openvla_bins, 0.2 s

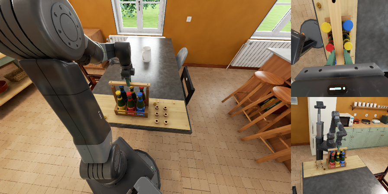R -112 -93 668, 0 67 75, 10 -74 66, 25. Base. Head -49 48. Camera 745, 0 -67 -74

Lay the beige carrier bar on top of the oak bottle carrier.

128 134 134 128 128 128 30 128 128 128 128 128
